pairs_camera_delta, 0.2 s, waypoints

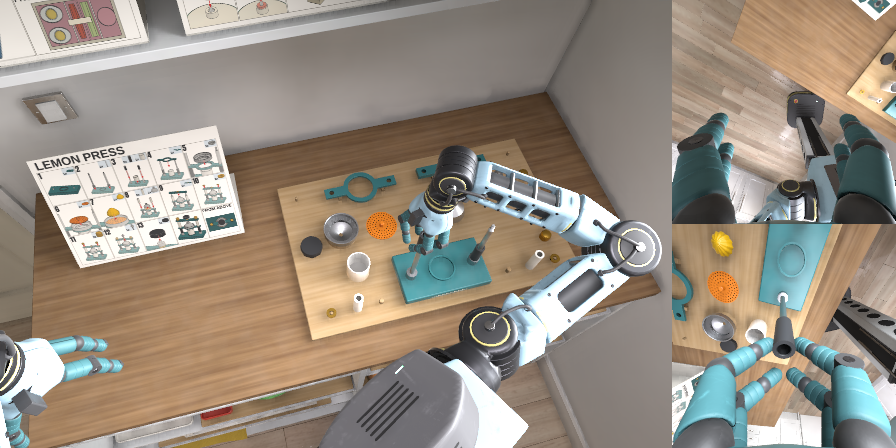R 166 32 1028, -16 54 82, 49 77 -41, 17, tips 19 -17 131, 19 17 131, -19 10 129, -19 -10 129. L -347 211 634, 0 46 89, 72 -61 32, 112, tips 19 66 131, 19 -66 131, -19 -66 131, -19 66 131. Base. Camera 2047, 0 -46 -89

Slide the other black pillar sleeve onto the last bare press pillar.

R: position x=+2 y=+9 z=+20 rotation rx=-3.9 ry=-6.7 rz=+3.5 grip=-15 thumb thumb_x=+0 thumb_y=+8 thumb_z=-3 index index_x=+0 index_y=-12 index_z=-5 middle middle_x=+0 middle_y=-4 middle_z=-2 ring ring_x=+0 ring_y=+4 ring_z=-2 | L: position x=+0 y=+0 z=+0 | base forward=+0 left=+0 turn_left=+0.0
